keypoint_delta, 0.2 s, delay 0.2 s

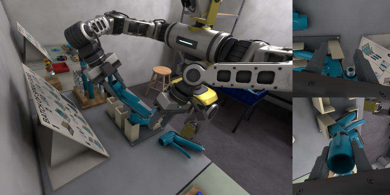R -79 280 456, 50 86 6, 63 -41 66, 38. L 68 345 359, -37 93 1, -80 -32 -50, 48. Base. Camera 497, 5 56 83, 100 -8 0

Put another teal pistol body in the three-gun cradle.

R542502532467508508390546520 L500500500500500501500500501 B500500500
